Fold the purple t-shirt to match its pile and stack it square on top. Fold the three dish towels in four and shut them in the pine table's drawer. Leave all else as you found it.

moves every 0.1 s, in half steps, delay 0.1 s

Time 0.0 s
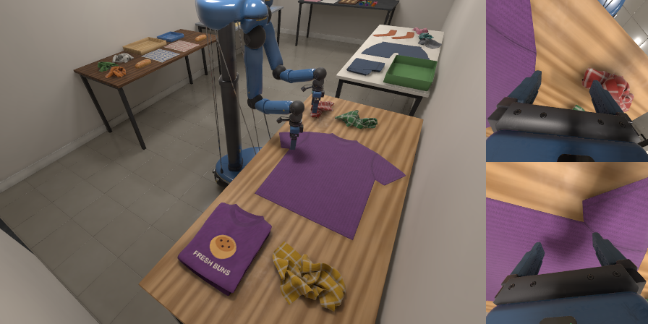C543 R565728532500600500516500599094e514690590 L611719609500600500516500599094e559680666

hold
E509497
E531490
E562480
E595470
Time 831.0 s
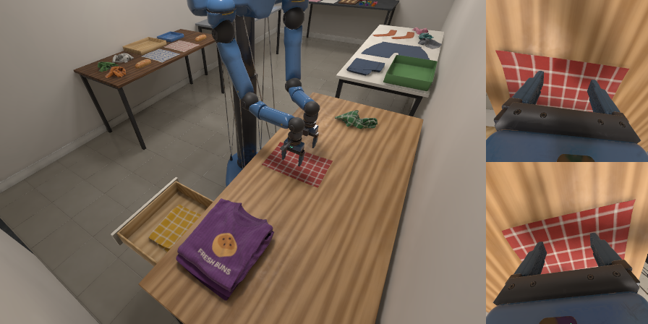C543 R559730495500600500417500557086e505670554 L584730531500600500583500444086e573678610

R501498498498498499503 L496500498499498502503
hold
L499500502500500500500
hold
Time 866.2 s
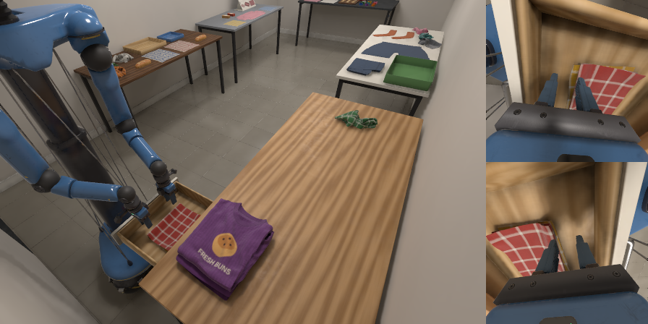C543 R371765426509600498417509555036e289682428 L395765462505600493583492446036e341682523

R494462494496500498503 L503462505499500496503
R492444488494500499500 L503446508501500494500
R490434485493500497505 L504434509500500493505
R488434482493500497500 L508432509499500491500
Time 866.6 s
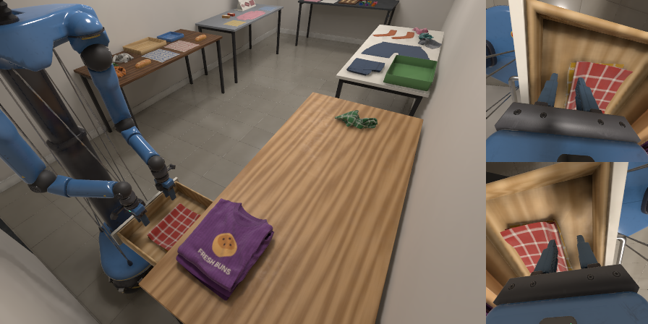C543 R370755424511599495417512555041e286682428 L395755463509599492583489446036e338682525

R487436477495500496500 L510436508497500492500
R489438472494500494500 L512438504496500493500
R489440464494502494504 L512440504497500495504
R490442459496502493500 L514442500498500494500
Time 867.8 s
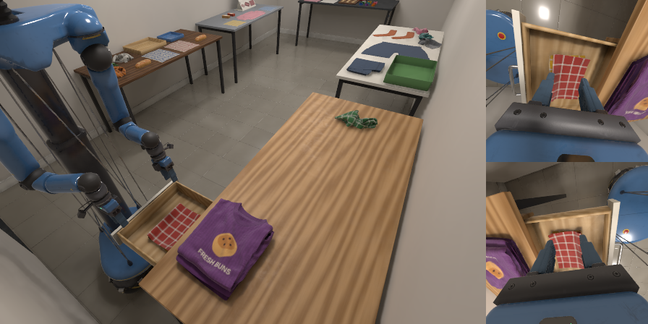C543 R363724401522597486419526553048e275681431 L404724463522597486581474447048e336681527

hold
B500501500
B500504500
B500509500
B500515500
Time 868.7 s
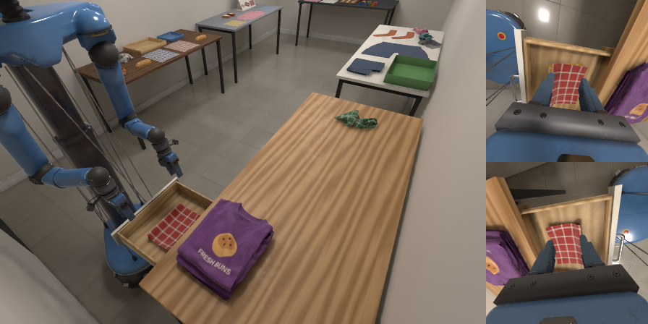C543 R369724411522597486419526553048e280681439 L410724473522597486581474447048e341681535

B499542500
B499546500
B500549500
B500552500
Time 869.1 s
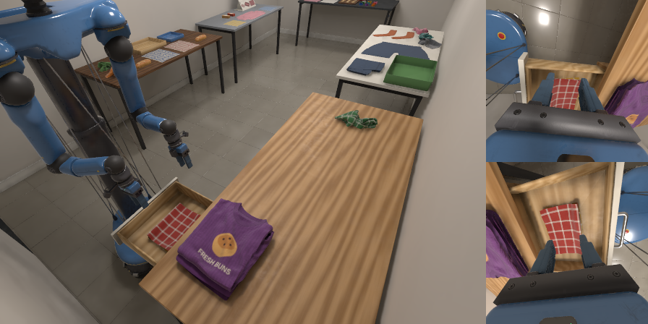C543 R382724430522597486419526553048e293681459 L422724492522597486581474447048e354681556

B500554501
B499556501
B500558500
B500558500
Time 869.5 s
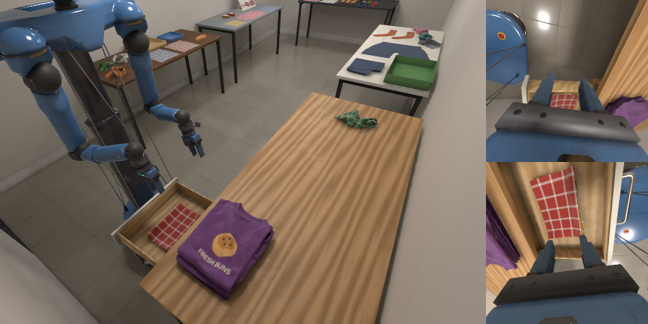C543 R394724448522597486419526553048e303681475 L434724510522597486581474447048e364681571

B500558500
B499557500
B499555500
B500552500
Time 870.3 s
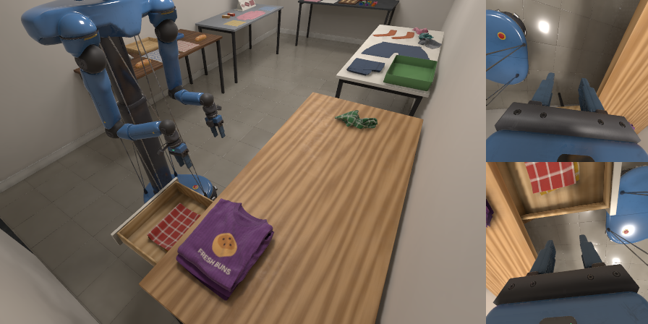C543 R421724491522597486419526553048e332681520 L462724553521597486581474447048e393681616

B500533500
B500528500
B500522500
B500516500
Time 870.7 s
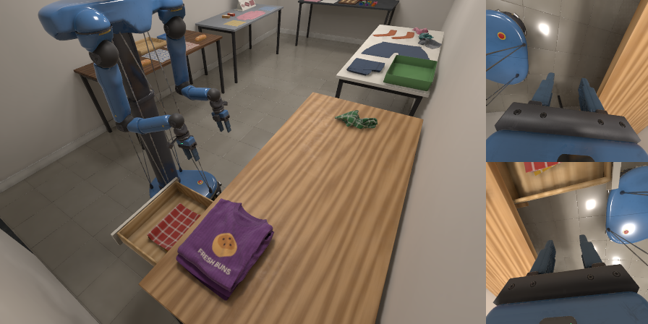C543 R427724501522597486419526553048e338681529 L468724563521597485581474447048e399681625

B500510500
hold
B501503500
B503506500
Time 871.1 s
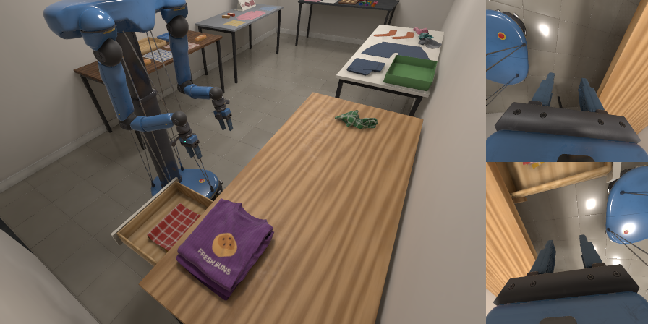C543 R430724504522597486419526553048e341681533 L470724566521597485581474447048e402681629

B506512500
B509517501
B511523501
B513528500
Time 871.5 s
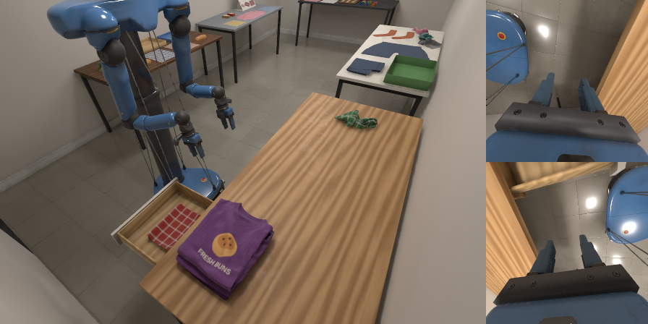C543 R435724507522597486419526553048e345681536 L475723569522597486581474447048e406681632

B516532499
B518535500
B520539500
B521543500
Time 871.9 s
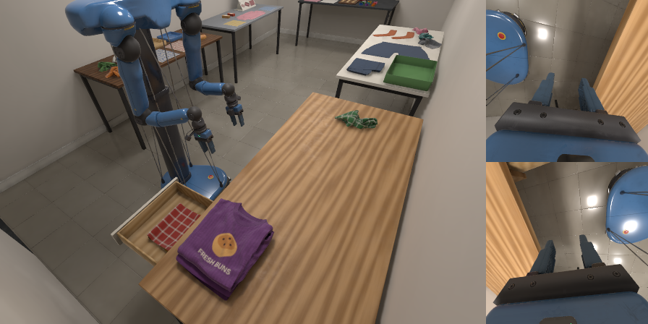C543 R449724515522597486419526553048e359681543 L490724577522597486581474447048e419681640

B523547500
B525550500
B527553500
B528556500
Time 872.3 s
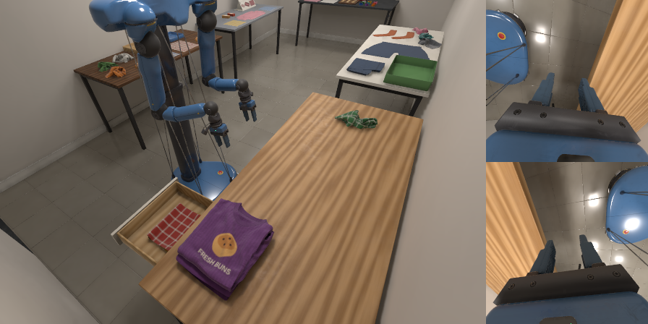C543 R473724529522597486419526553048e385681559 L514724591522597486581474447048e445681655

B530559501
B531560500
B531562500
B531563500
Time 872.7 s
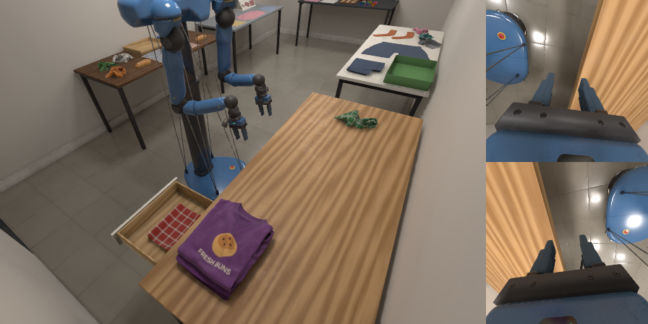C543 R496724542522597486419526553048e404681570 L536724604522597486581474447048e465681666

B532564500
B532564500
B532564500
B532563500
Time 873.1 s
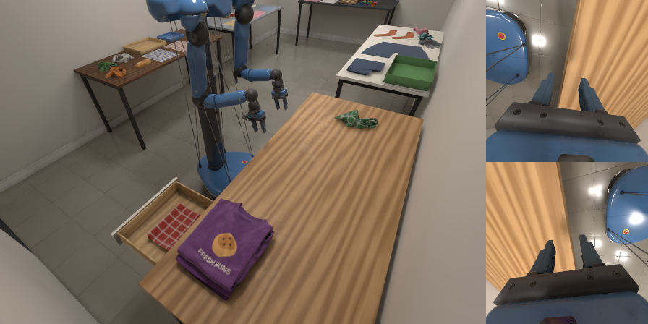C543 R524724559522597486419526553048e432681586 L564724621522597486581474447048e492681683

B532563501
B531562501
B530560500
B529557500
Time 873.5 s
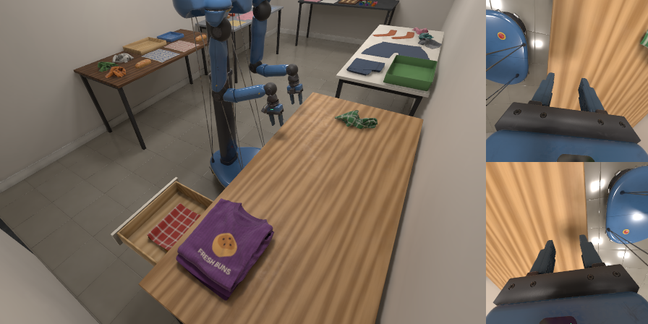C543 R554724577522597486419526553048e466681606 L595724639521597486581474447048e526681702

B528555500
B527553500
B525550500
B523547500
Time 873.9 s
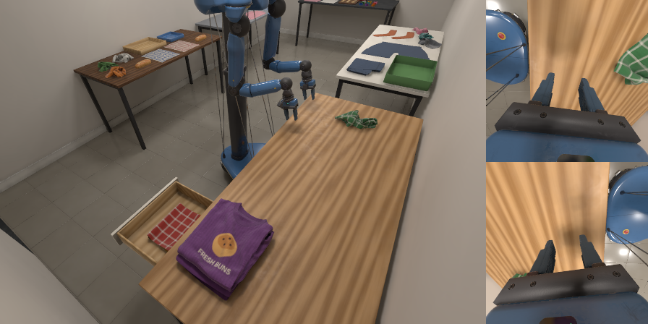C543 R578724590522597486419526553048e489681619 L618724652521597486581474447048e549681716

B522543500
B520539500
B517535500
B515531500
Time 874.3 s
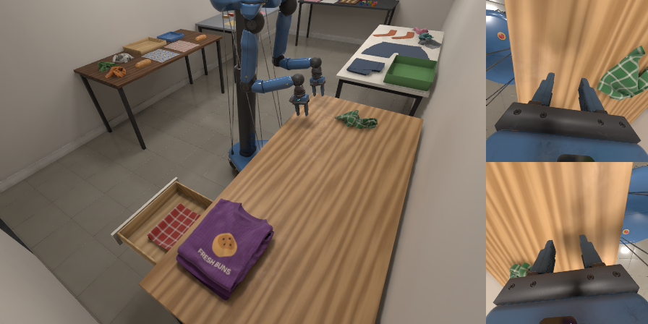C543 R595724601522597486419526553048e506681630 L635724663521597486581474447048e567681726

B513526500
B511521500
B508516500
B506511500
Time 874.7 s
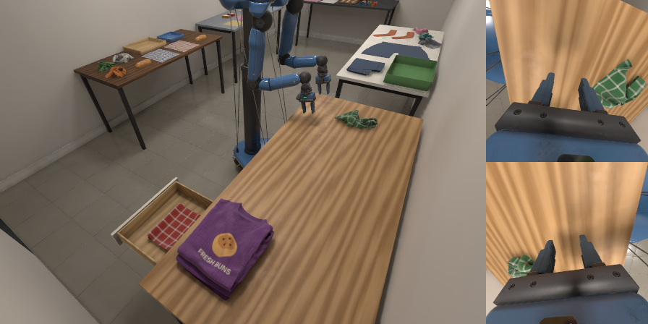C543 R605724606522597486419526553048e516681635 L645724668521597486581474447048e576681732

B503506500
hold
hold
hold
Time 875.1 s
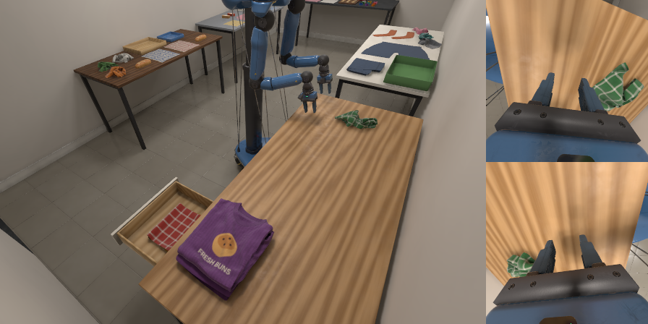C543 R606724607522597486419526553048e517681636 L646724669521597486581474447048e578681733

hold
hold
L517500494499494503497
L532500487499486506500
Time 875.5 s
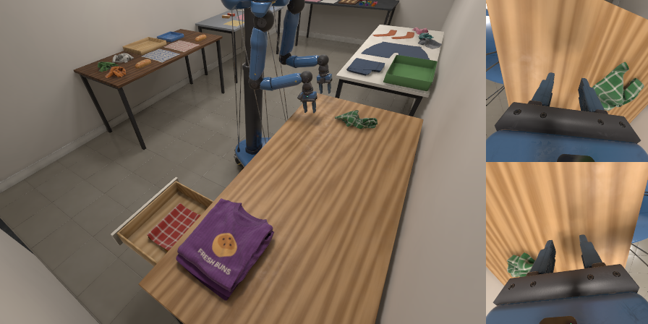C543 R606724607522597486419526553048e517681636 L646724669521597486581474448048e577681733

L546502480499478506500
L556504473499472506500
L560506471500470507488
L558508472498470508482
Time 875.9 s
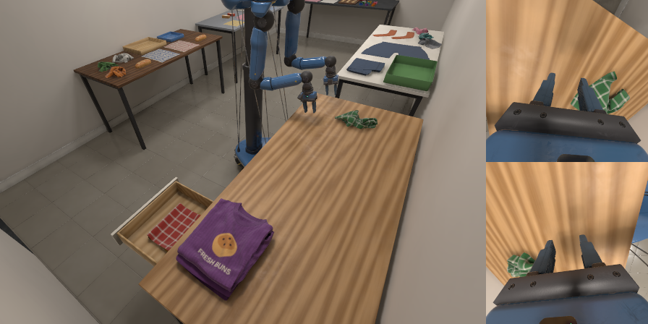C543 R606724607522597486419526553048e517681636 L657724664519598489591478464039e586682724

L558508472498472508500
L558508472498472508494
L556510473498472508500
L555512471498472508495
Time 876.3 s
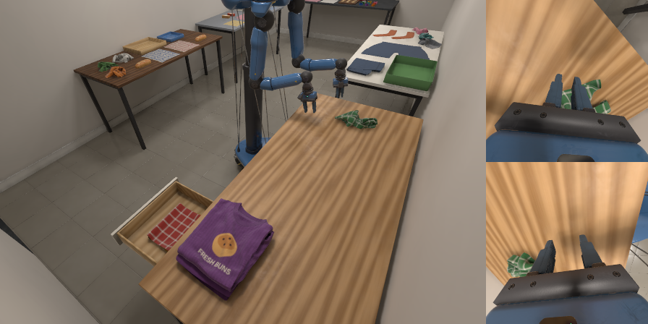C543 R606724607522597486419526553048e517681636 L672727657514599492598485488021e602680711

L555512471498470508500
L555514471500470507494
L560518471500472507500
L561522470502474506497
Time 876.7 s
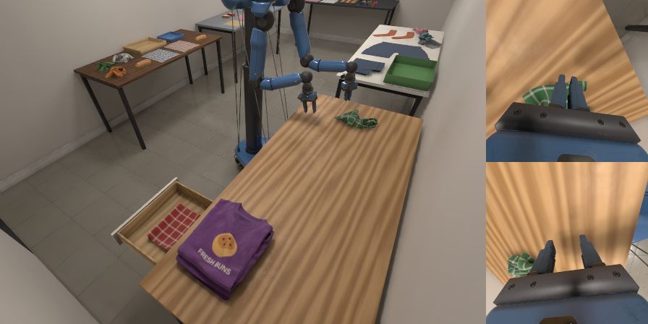C543 R606724607522597486419526553048e517681636 L683730651510599494599491508010e612676704

L560528468502476506500
L557536470502476506495
L539544479500478504500
L522548486499484503500
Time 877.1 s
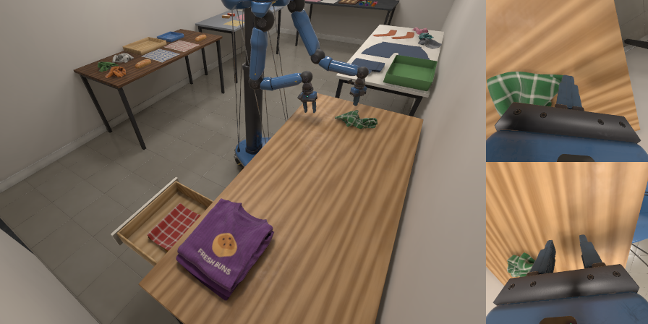C543 R606724607522597486419526553048e517681636 L696738644505600497596496527000e628666694

L507544493501492502500
L500534496500498500500
L496520498
hold
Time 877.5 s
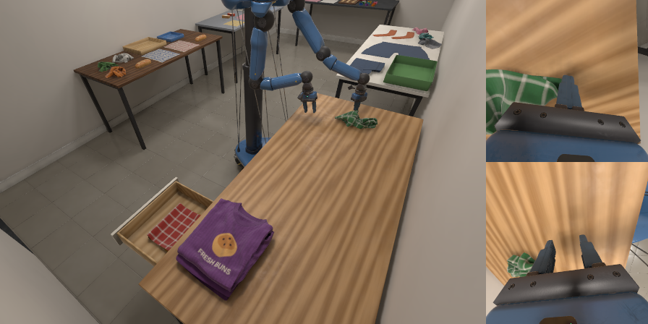C543 R606724607522597486419526553048e517681636 L698747643504600497595497532000e635660688

L500500500
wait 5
L497500499
hold
hold
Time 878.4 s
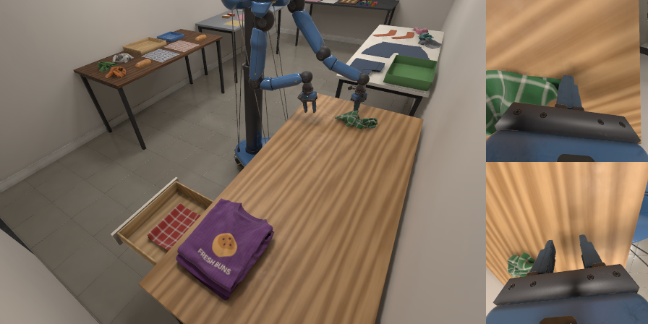C543 R606724607522597486419526553048e517681636 L698747642504600497595497532000e635660688

hold
L502500499502500503500
L501502497504500507500
L501502497505500508500
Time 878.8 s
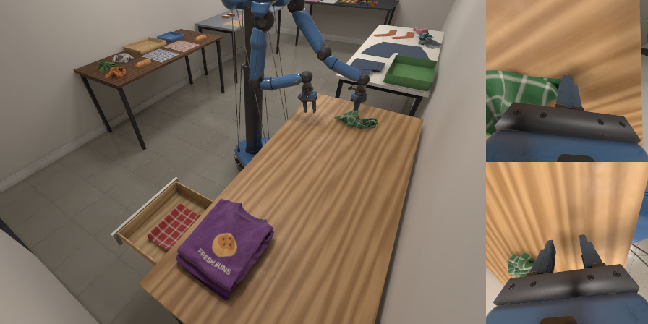C543 R606724607522597486419526553048e517681636 L698747642502600498595499532000e638657686

L499502498504500507500
L500498500502500503500
hold
hold
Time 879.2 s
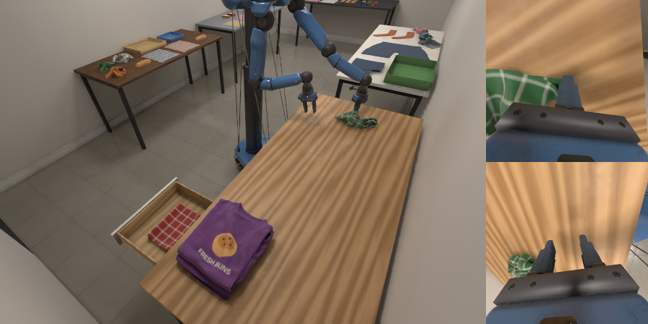C543 R606724607522597486419526553048e517681636 L698747642498600501595501532000e641652684

hold
L500500500
L500502500
L500504500
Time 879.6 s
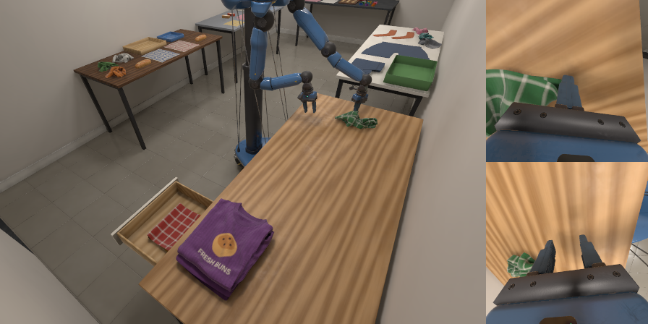C543 R606724607522597486419526553048e517681636 L698747642499600501595501532000e641652684

L500504500
L500504500
L500504500
hold
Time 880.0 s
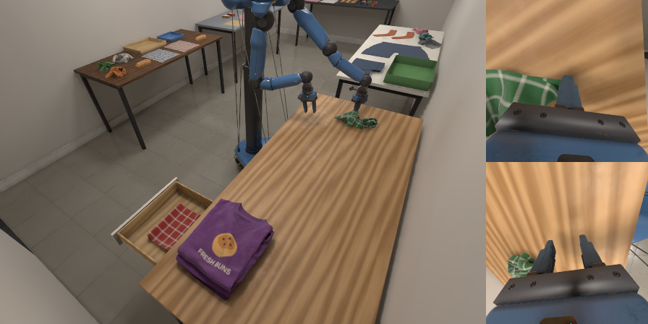C543 R606724607522597486419526553048e517681636 L698748642499600500595501532000e642650683

L495504508
L494502513
L492504517
L493504519
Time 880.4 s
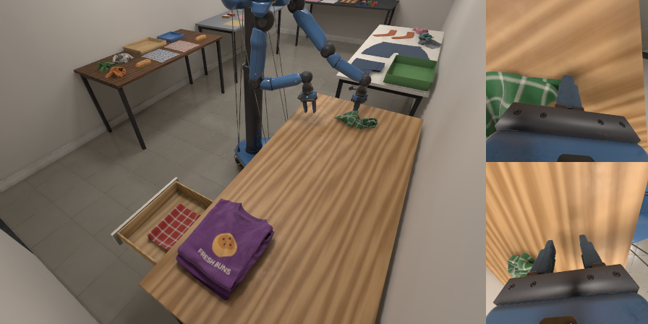C543 R606724607522597486419526553048e517681636 L697748643499600500595501532000e640653685

L491504520503500501500
L493504519
L493506519
L493506519
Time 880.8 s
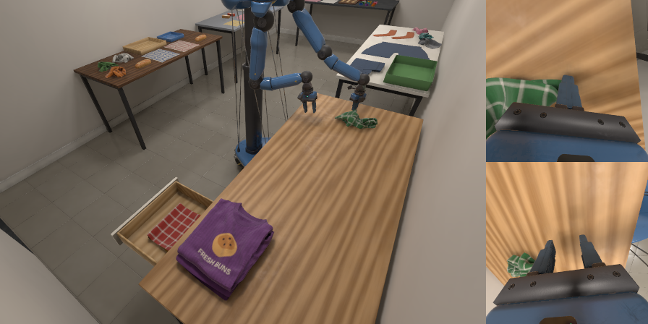C543 R606724607522597486419526553048e517681636 L696748647499600501595501532000e637658688

L491504520
L493506519
L493506519
L491506520
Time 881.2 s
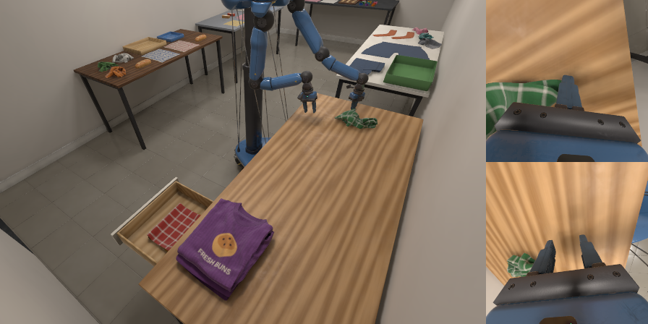C543 R606724607522597486419526553048e517681636 L695748650499600501595501532000e633662692

L490506518
L492506517
L493504519
L493504519
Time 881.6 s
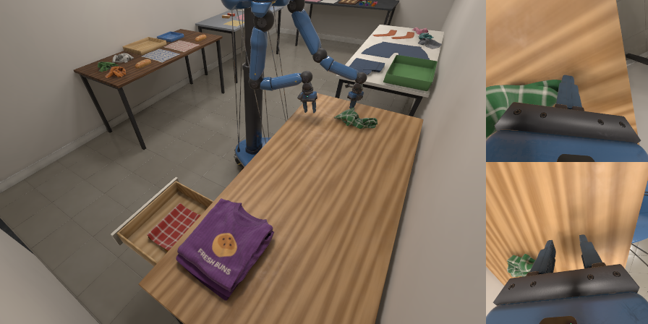C543 R606724607522597486419526553048e517681636 L694748653499600501595501532000e631665694

L494506513
hold
hold
hold
L498494501501500502510
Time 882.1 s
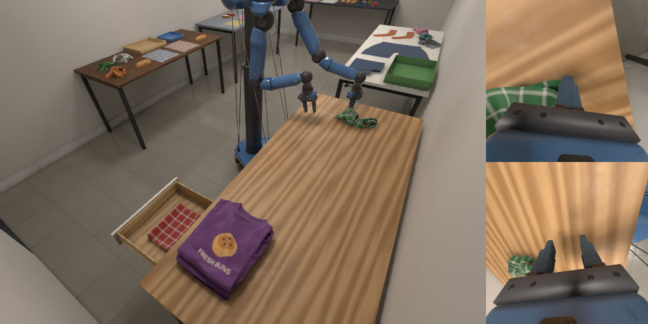C543 R606724607522597486419526553048e517681636 L694748655499600501595501532000e630666696

L497488502
L499480503
L498472501501500502523
L496470498500500500500
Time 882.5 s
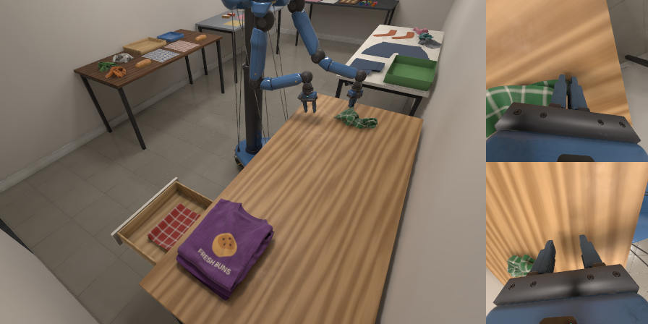C543 R606724607522597486419526553048e517681636 L693745655498600501595501532017e629667696

L492474495499500498518
L490476492
L487476487500498500511
L487482487
